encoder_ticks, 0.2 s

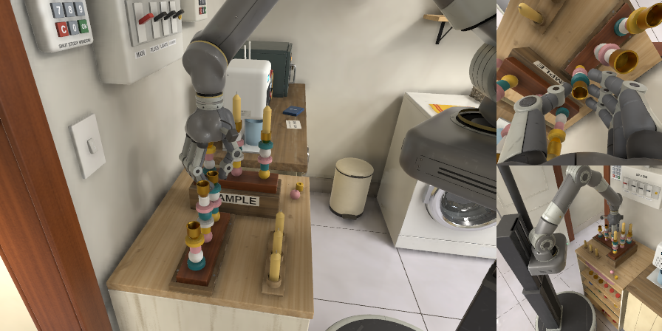R joints -33 41 7 99 -19 47 -50, 504 350 172, 0 0 -100, 16 99 0, 28, tips 0 -26 176, 30 24 178, 0 25 178, -30 25 178. Torso joints 892. Base. Camera -44 728 564, 65 -59 -48, -66 -75 2
1670,2516,2123,3175,1830,2584,1484,28,0,-26,176,30,24,178,0,25,178,-30,25,178,892,0,0,2048

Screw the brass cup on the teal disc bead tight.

1670,2516,2123,3175,1830,2584,1485,26,0,-23,176,30,22,178,0,25,178,-30,22,178,892,0,0,2048
